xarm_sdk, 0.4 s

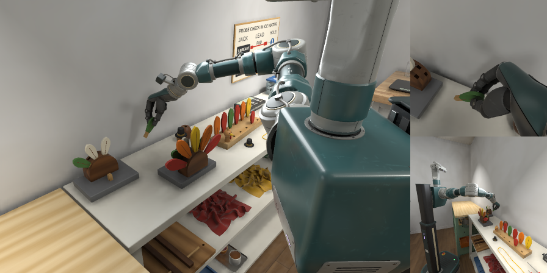R 413 -586 163, 26 23 -94, 72 -69 3, 4, tips 15 36 124, 24 55 125, 6 55 125, -10 42 56, -22 42 51. Base. Camera 244 363 619, -2 -88 -48, -100 2 0
arm.set_servo_cartesian([412.9, -585.9, 163.0, 177.9, -20.1, 46.9])
arm.set_gripper_position(32)
arm.move_thumb(14.9, 36.2, 124.2)
arm.move_index(24.0, 54.7, 125.3)
arm.move_middle(6.3, 55.0, 125.1)
arm.move_ring(-10.4, 42.2, 55.8)
arm.move_little(-22.1, 42.0, 50.5)
base.move(0.0, 0.0, 0.0)

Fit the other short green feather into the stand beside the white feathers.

arm.set_servo_cartesian([495.5, -530.7, 142.4, 178.2, -27.3, 46.3])
arm.set_gripper_position(0)
arm.move_thumb(16.1, 46.6, 121.0)
arm.move_index(22.7, 49.2, 123.4)
arm.move_middle(5.9, 50.1, 122.9)
arm.move_ring(-10.6, 42.4, 55.6)
arm.move_little(-21.5, 41.6, 50.8)
base.move(-0.1, -0.1, 0.0)
